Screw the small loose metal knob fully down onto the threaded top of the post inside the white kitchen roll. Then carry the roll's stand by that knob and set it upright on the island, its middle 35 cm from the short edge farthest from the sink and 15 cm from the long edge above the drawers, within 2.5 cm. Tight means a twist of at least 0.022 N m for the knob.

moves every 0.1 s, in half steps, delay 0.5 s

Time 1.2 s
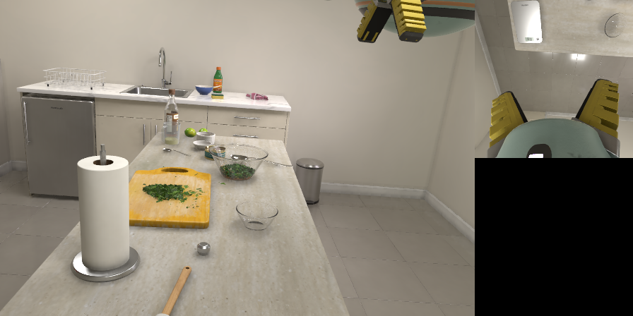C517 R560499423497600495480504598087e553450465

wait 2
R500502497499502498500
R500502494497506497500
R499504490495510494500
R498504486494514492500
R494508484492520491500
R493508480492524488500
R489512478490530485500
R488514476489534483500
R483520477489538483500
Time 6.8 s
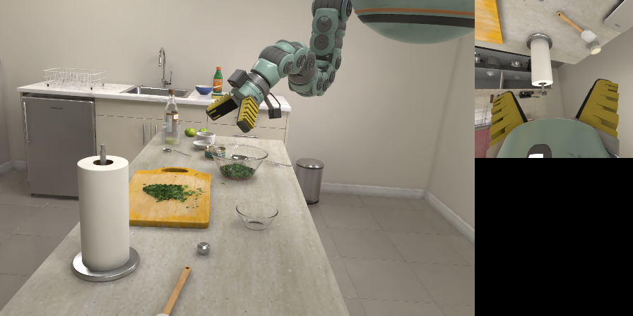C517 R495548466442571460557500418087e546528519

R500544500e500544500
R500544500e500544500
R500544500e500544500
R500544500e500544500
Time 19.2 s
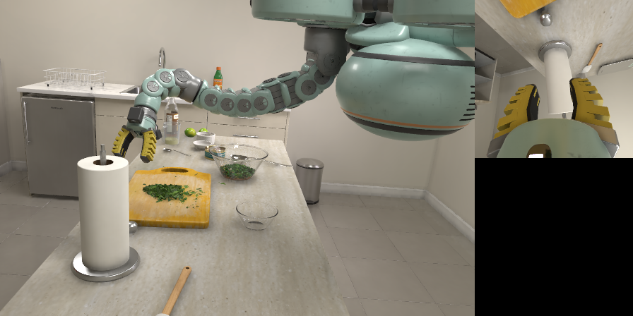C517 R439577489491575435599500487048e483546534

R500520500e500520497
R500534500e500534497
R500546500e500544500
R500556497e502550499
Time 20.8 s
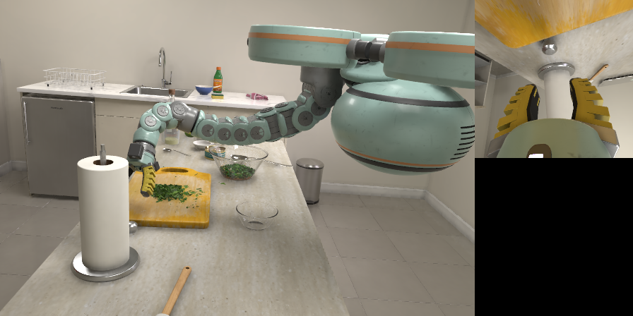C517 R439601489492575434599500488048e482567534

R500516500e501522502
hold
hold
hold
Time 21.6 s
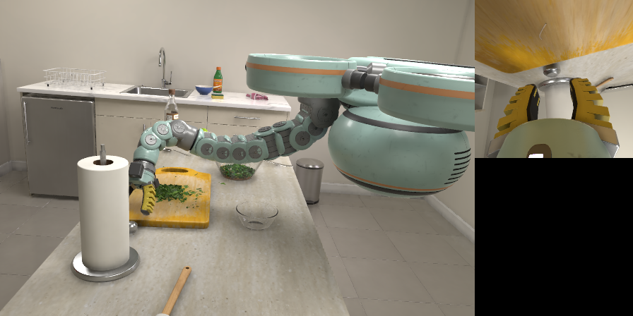C517 R439613489492575434599500489048e482581535

R496532477
R498532486
R499528493501500502500
R499522498
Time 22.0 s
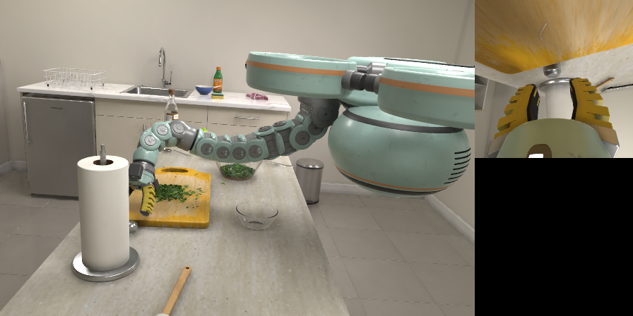C517 R439614488492575434599500489048e482581534

R499514498
hold
hold
hold
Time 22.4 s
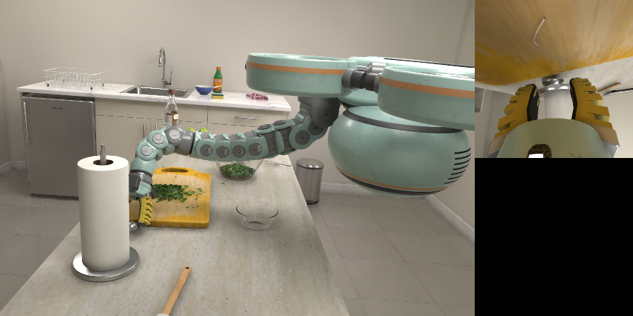C517 R438620484493575434599500489048e481581531

R503504500500500500495
R503508500500500500460
R503508500500500500460
R500504500500500500460
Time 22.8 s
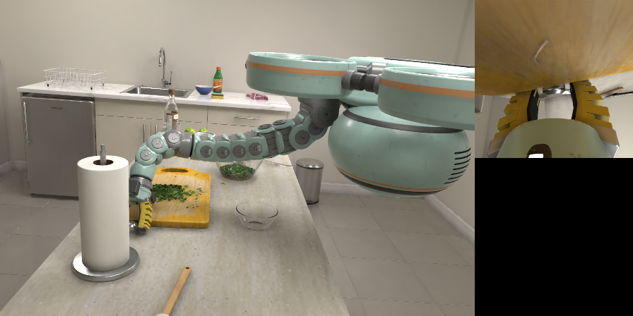C517 R438622484492575434599500489048e481581531

R500502500500500500460
R503502500500500500464
hold
hold
hold
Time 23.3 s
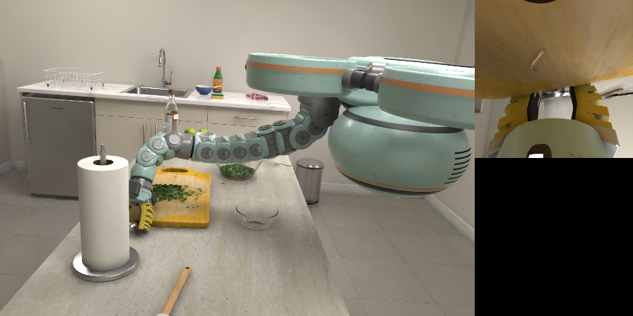C517 R438623484492575434599500489043e481583531

hold
hold
hold
hold
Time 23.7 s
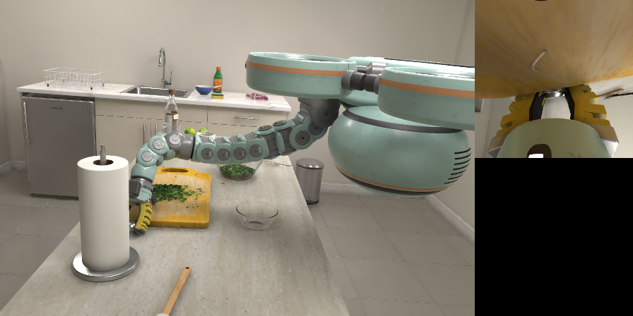C517 R438623484492575434599501489030e482583531

R502494499
R502484499
R499472498
R497466500
R498466501
R500472500
R500484500
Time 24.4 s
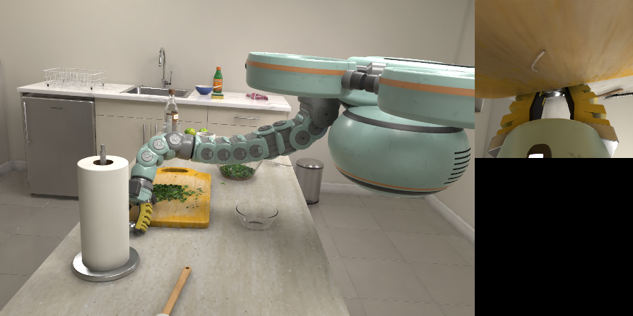C517 R438623484492575434599500488029e482583531

hold
hold
hold
R500496500
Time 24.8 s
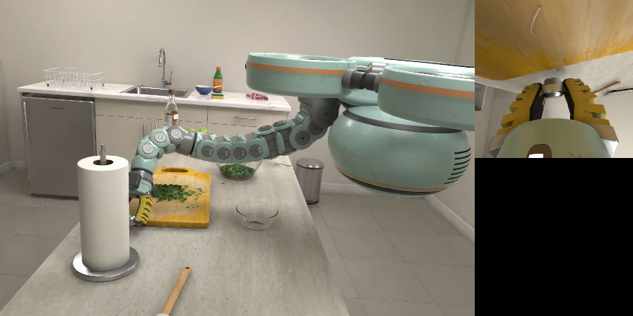C517 R438617484492575434599501488029e482581531

R500488500e499486498
R500474500e499472498
R499458498500500500500e499456498
R500448500e500452500
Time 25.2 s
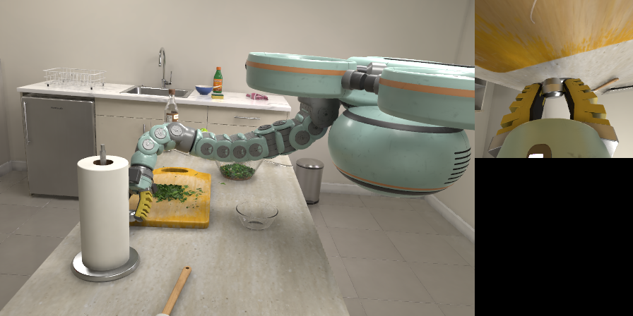C517 R438615484492575434599500488029e481580531

R500440500e498446501
R500446500e498448501
R500450500e499450498
R498452501e500452500
